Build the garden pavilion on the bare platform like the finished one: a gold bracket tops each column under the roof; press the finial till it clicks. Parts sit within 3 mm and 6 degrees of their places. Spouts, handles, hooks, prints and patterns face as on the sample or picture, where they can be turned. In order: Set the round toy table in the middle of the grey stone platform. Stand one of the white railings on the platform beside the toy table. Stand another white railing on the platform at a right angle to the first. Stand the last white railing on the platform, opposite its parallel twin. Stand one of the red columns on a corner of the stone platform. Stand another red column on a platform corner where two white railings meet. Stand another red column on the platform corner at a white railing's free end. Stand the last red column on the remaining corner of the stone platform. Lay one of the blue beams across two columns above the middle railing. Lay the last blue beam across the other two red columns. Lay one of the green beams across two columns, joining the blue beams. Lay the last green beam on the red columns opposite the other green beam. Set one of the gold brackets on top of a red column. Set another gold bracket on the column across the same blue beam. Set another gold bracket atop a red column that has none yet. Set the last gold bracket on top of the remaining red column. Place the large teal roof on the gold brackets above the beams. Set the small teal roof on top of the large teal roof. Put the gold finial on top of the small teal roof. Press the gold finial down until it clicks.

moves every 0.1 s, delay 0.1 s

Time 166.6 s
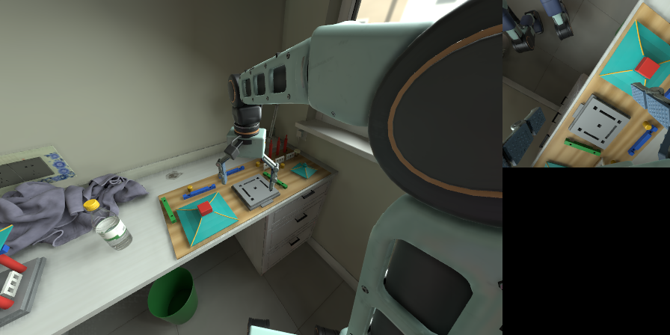C537 R498589346500600501401500515138e533505266

hold
B501499502
B505495509
B510490517
B516485526
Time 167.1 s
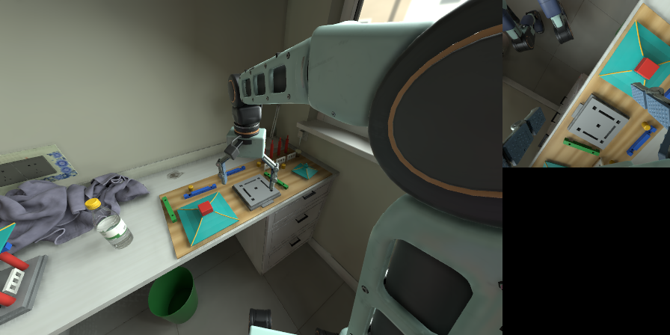C537 R498589346500600501401500515138e532505266

B520481534
B525477542
B529474549
B532471553
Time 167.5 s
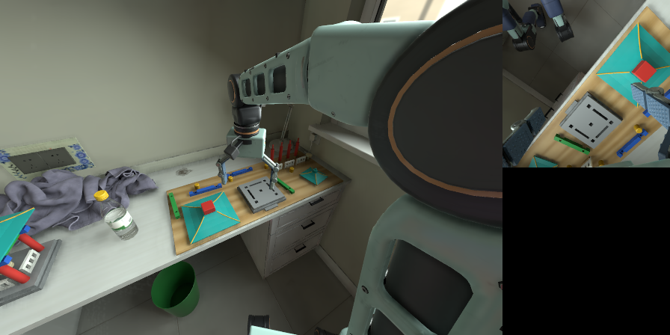C537 R498589346500600501401500515138e531505265

B535468559
B537467561
B538466564
B539465566
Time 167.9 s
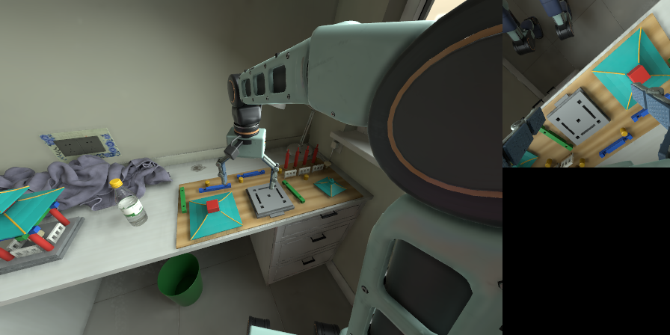C537 R498589346500600501401500515138e531505265

B539465566
B539466564
B537468561
B534470557
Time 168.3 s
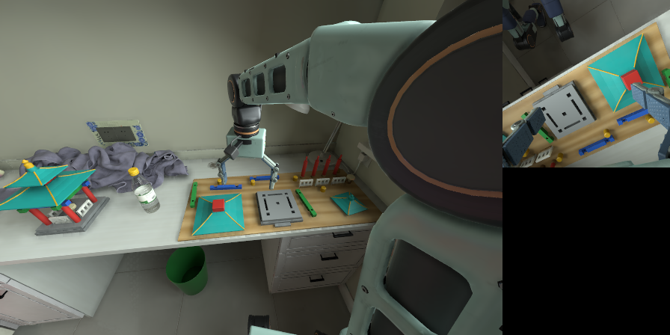C537 R498589346500600501401500515138e531505265

B531472553
B528475547
B524478540
B519481533
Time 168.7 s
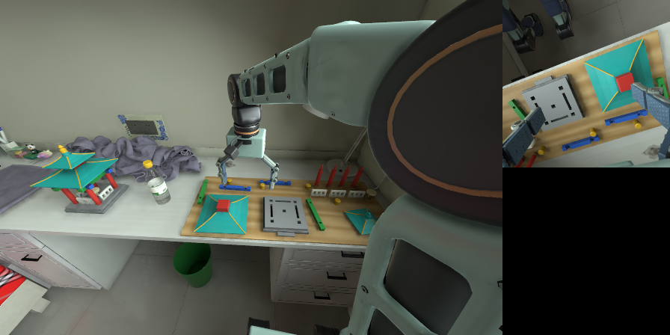C537 R498589346500600501401500515138e533505266

B514486525
B510491517
B505496508
hold
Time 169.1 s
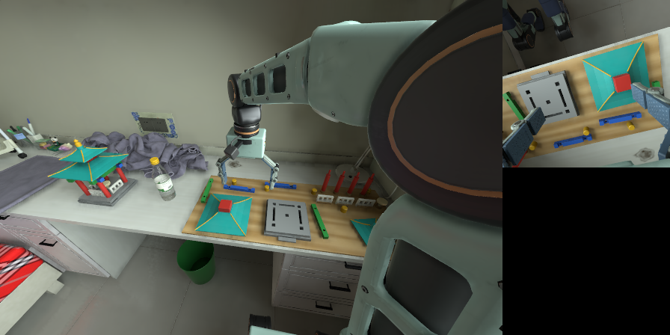C537 R498589346500600501401500515138e532505266

hold
R513501502500504499460
R527503504500509499460
R540504506500512499460
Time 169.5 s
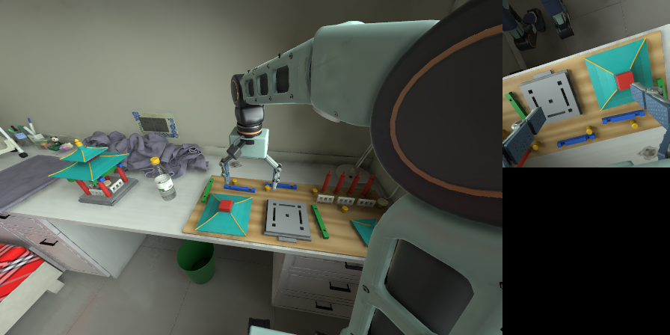C537 R502589346501600501402501519133e533505266

R548505508500515498460
R553506508500517498460
R553505508500517497460
R553505508500516497460
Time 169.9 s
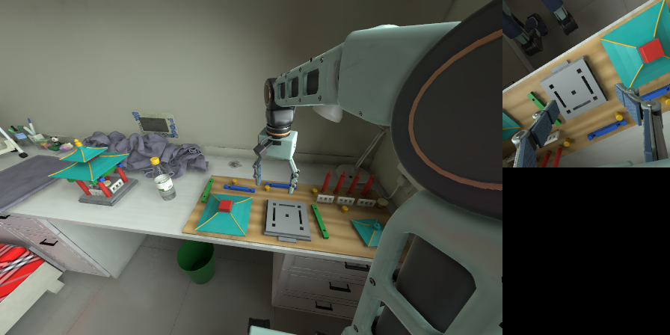C537 R525591350503600500410503544091e536504265

R553506508500516497464
R554506508501517497500
R554505508501517497500
R552505508501517497500
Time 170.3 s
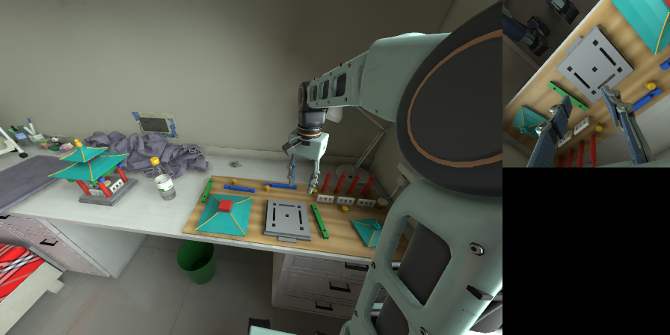C537 R549594354507600499424506565055e539505269

R553506508501517497500
R554506508501517497500
R553506508501516497500
R552506508502516497500
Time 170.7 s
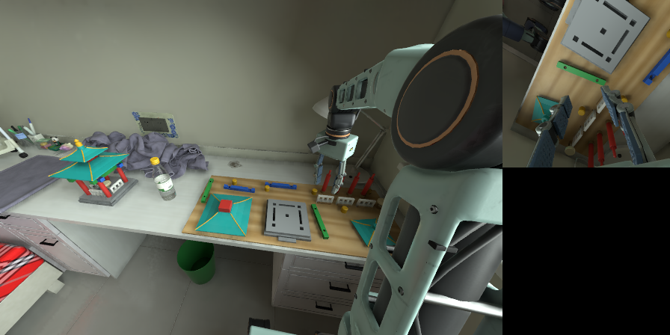C537 R572596357510600498443507582055e543507276

R553505508502516496500
R553505508502517496500
R552506509502517497500
R553506508502516497500
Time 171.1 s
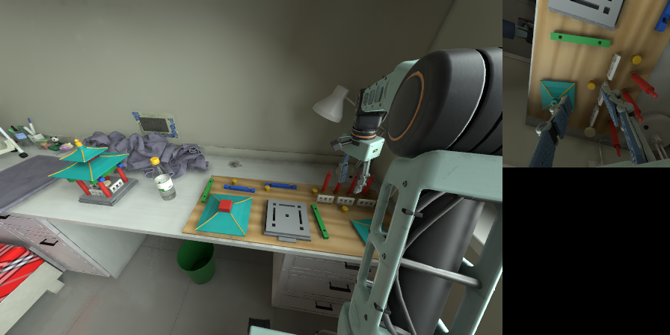C537 R593598360513599498464507593055e547510283

R553506508503516497500
R553506508503516496500
R553506508503516496500
R553506508503517497500
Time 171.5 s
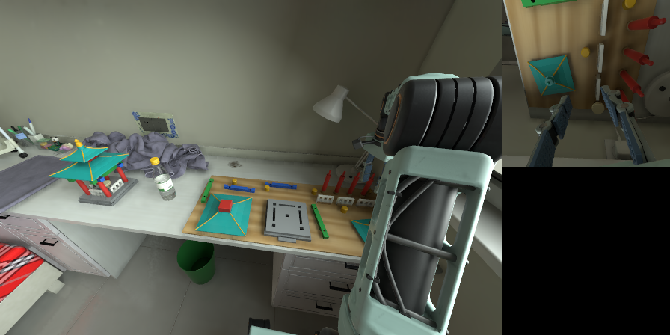C537 R619601364517598497491504599055e558519295

R551507508503516497500
R544513507503513497500
R535521505502511497500
R522531503502507498500
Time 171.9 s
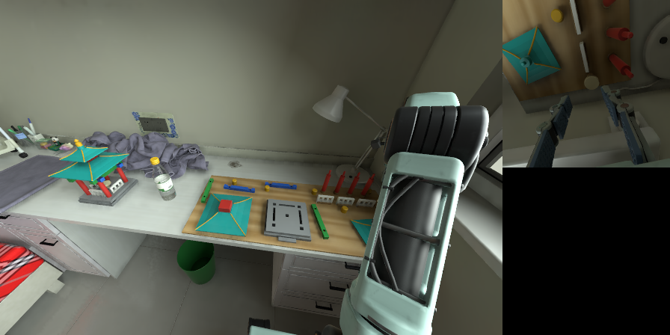C537 R636606367519598497510501599055e565527302

R511537502501503498500
R503533500
R500524501
R500511501
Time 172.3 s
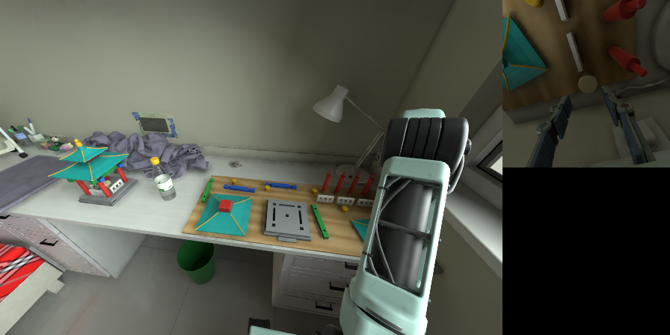C537 R641620368521598496515500599055e569533307

R500504500
hold
hold
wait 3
R499500501
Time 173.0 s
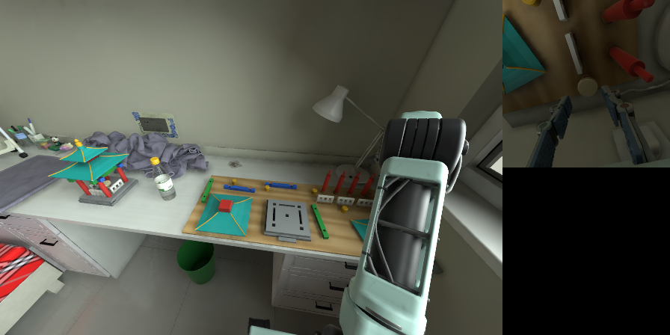C537 R641622368521598497515500599055e569533307

hold
hold
hold
R501510502
R501521503
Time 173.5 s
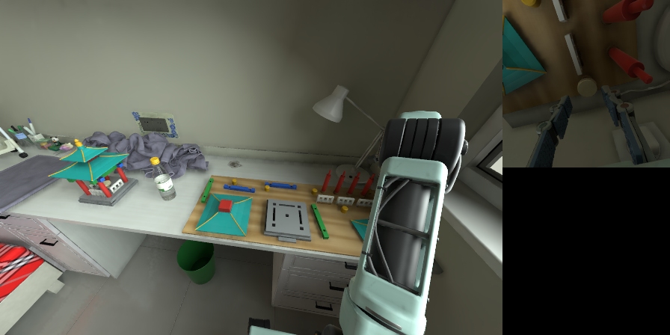C537 R641622368521598497515500599055e569534308

R501524502
R501517501
R500510500
hold
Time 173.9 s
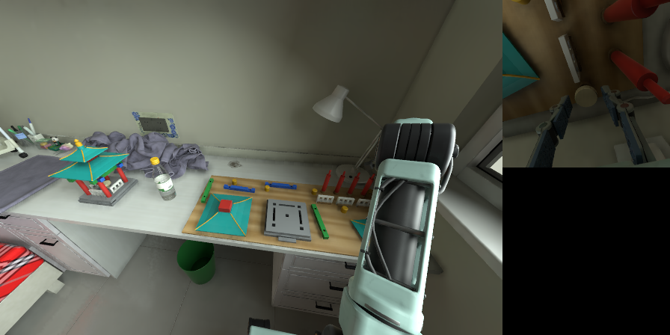C537 R641630369521598497515500599055e570536310

hold
hold
R500500500500500500460
R500500500500500500460
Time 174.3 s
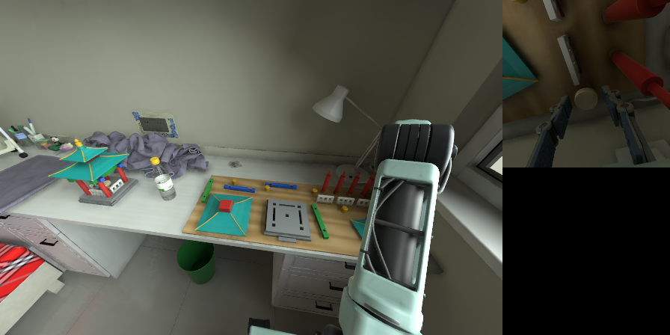C537 R641631369521598497515500599055e570536310

R500500500500500500460
R500500500500500500460
R500500500500500500490
R500500500500500500490
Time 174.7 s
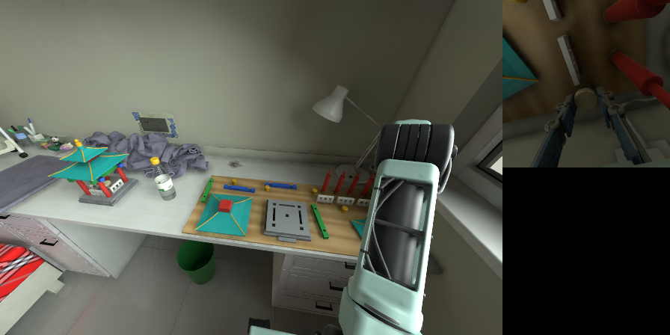C537 R641631369521598497515500599036e570536310

R500495500500500500490
R500486500
R499474500
R497465500
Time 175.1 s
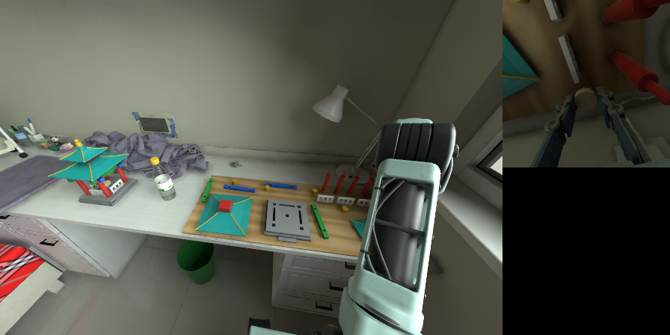C537 R641627369521598497515500599036e569534308

R489463498
R477470496
R463479495
R452490494
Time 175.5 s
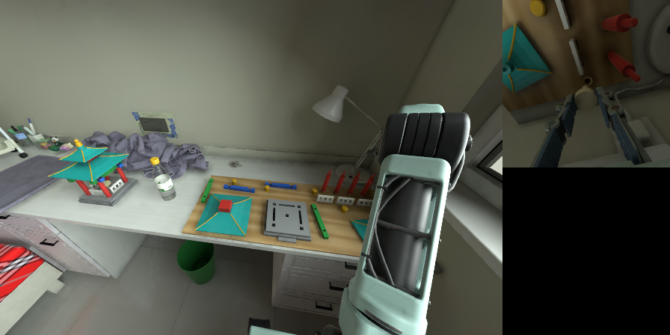C537 R634613368521598497515500599036e562526303

R447498492
R445500492
R446499492
R445500492
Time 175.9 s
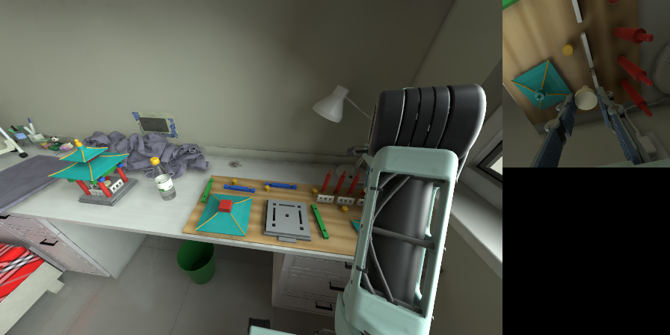C537 R614611365521598497514499599036e552519297

R444500491
R445500492
R444500492
R445500492
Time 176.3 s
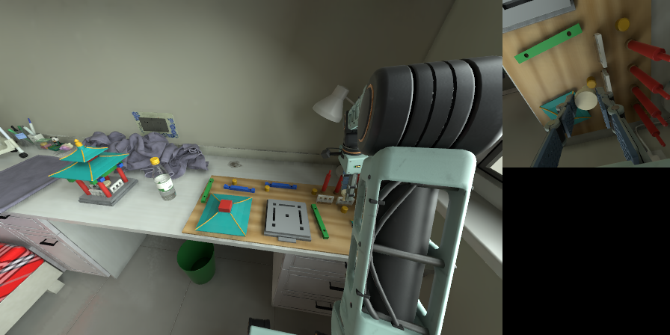C537 R587611361521598498515499599036e540511286

R445500492
R445500492
R445500492
R445500492
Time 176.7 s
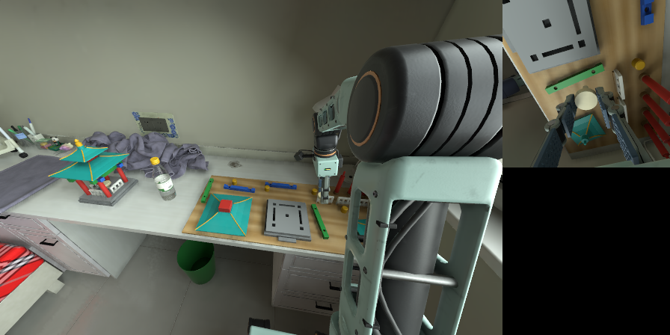C537 R562611357521598497515500599036e534508279

R448503492500500500500
R454508493
R465513495
R478517497
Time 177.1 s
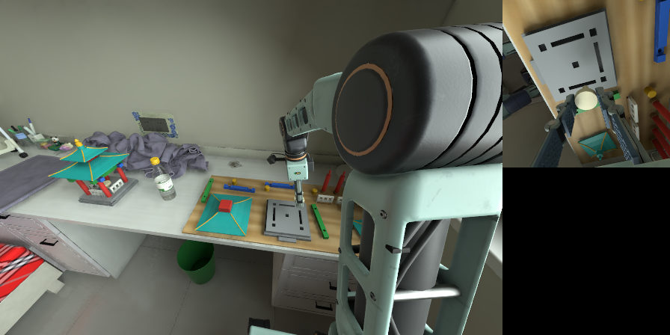C537 R543613354521598498515499599036e530508277

R488515498
R495507499
hold
hold
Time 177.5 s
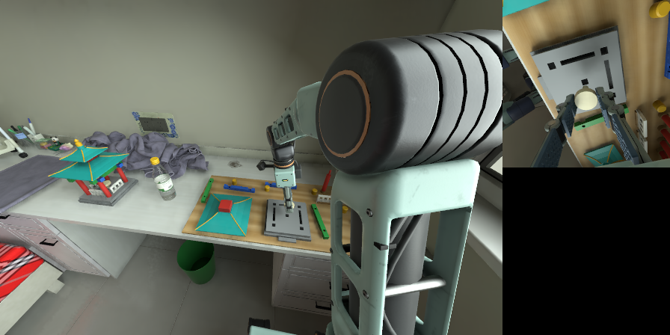C537 R536619353521598497515500599036e528509278

hold
R500505501
R501510501
R501512500
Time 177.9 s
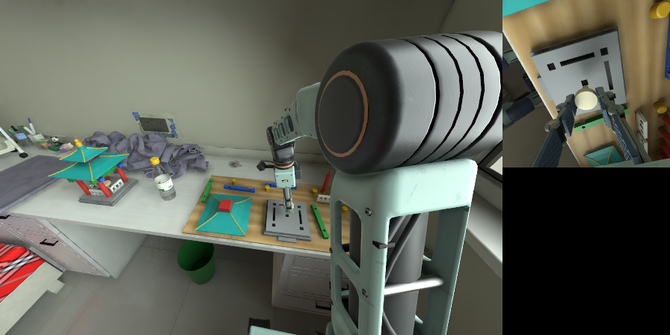C537 R536620354521598497515500599036e528509279

R500511500
R500510500
R500510500
R500512500
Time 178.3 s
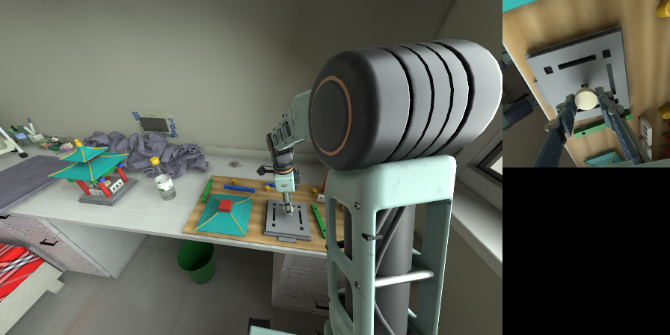C537 R536625353521598497515500599036e527510282

R500515500
R500511500
hold
hold
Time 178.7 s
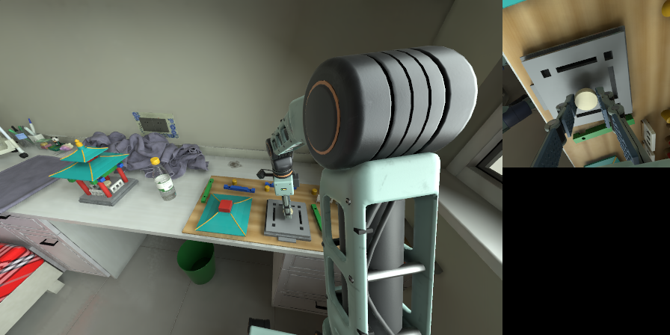C537 R536628354521598497515500599036e527511283

R500503500
R500500500500500501518
hold
hold
R500499500
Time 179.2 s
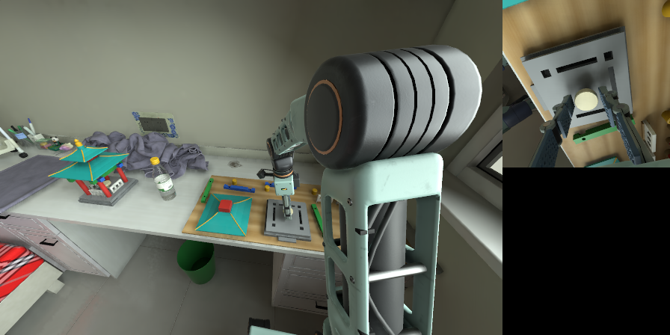C537 R536628353520598497515500599055e527511283

R500497500
R500488500
R501476501
R505467502
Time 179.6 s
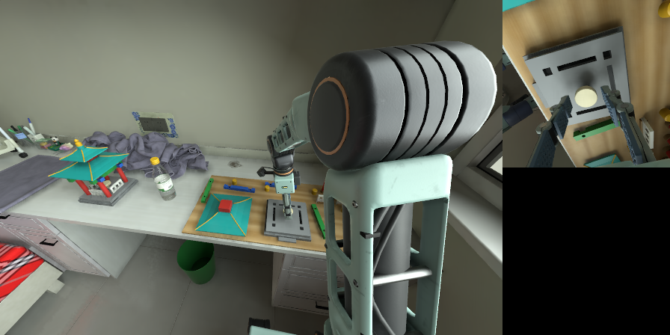C537 R536623354520598497515500599055e528509280

R510465505500500501471
R520472510500500503500
R530481515500500504500
R539489518500500505500
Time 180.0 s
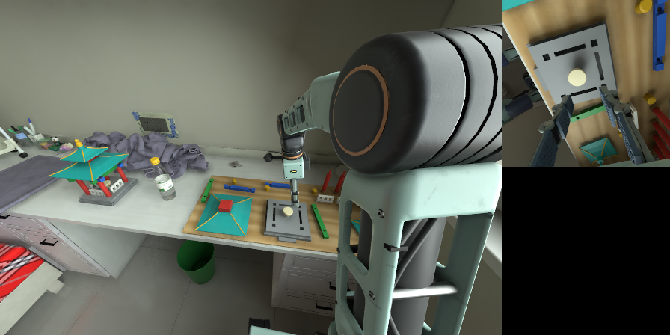C537 R543611357517598498514500599043e531508277

R543494520501500505500
R545496522501500505500
R545496522501499506500
R545496522501499506500
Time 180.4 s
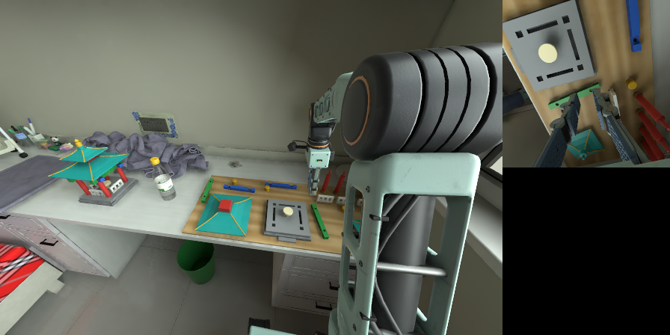C537 R564608367508600498514500599026e538512287

R544498520501500505500
R537506518501500504500
R532516515502500503500
R522527510501500502500
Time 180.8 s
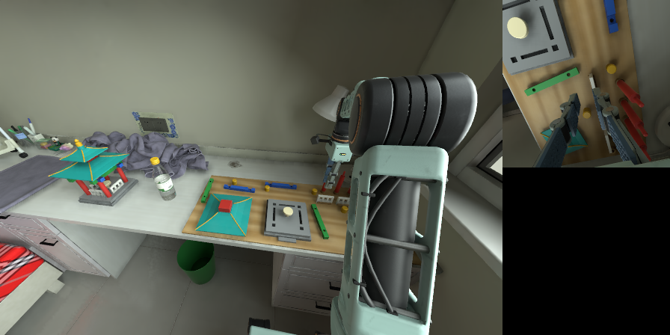C537 R581610375501600500514500599026e546518297

R511532506501500501500
R504529503
R501522500
R500512499
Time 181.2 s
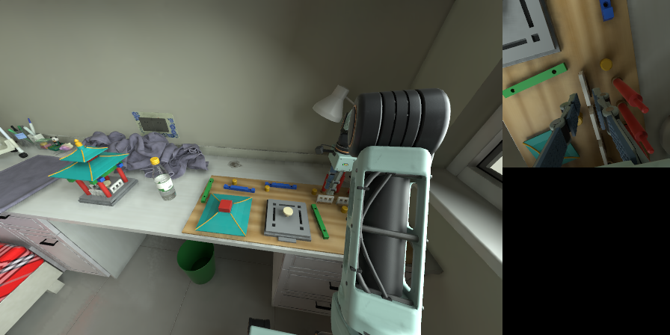C537 R584622376500600500514500599026e549522302

R499503500
hold
hold
R499510499
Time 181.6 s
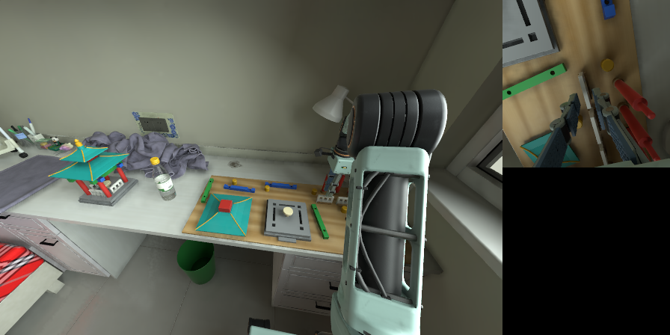C537 R584623376500600500514500599026e549522302

R498520499500501500500
R498522499
R499516500
R500509500
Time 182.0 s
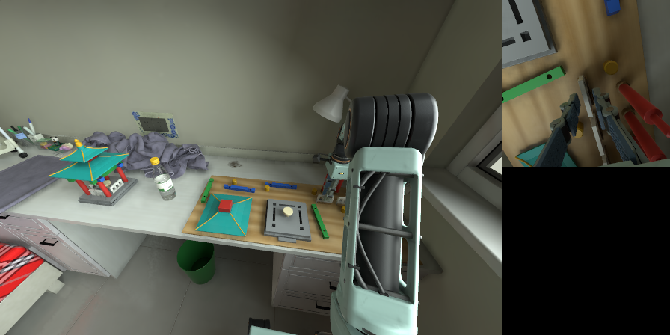C537 R583631376500600500514500599026e549524304

hold
hold
R500499500500500500475
R500500500
hold
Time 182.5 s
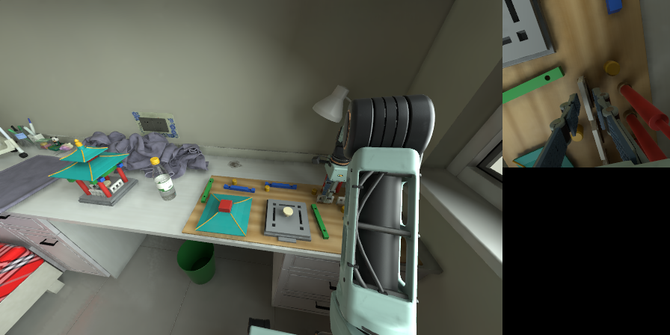C537 R583632376500600500514500599025e549524305

hold
hold
hold
R500498500
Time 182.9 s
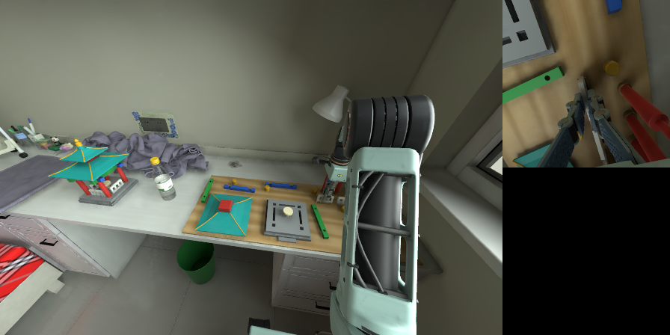C537 R583632376500600500514500599008e549524305

R500491500
R500482500
R496472499499500500500
R490467498498500500500
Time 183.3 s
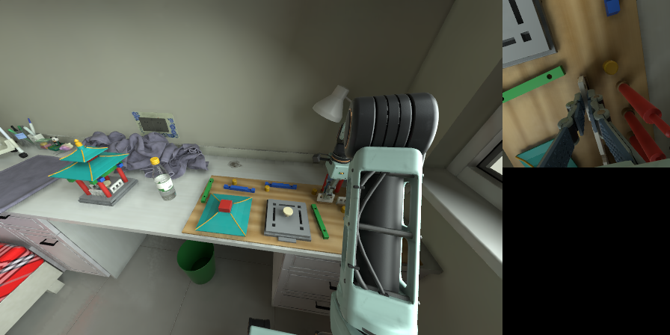C537 R583628376500600501514499599008e548523303

R478470497497500499500
R467479494495500499500
R456489492493500498500
R450495491492500498500
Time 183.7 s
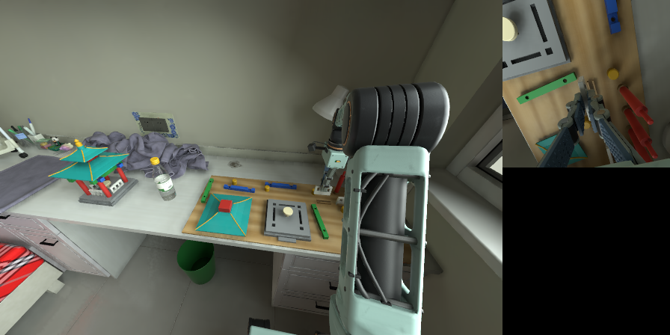C537 R574616374501600496514503599008e544519299

R447498491492500498500
R448500491492500499500
R453505492493500499500
R461511494494500499500
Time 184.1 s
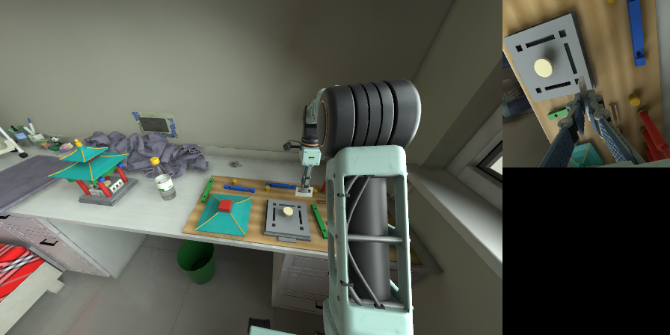C537 R552614370504599485515514598008e534519299

R473515496496500499500
R484516497498500500500
R493511499
hold
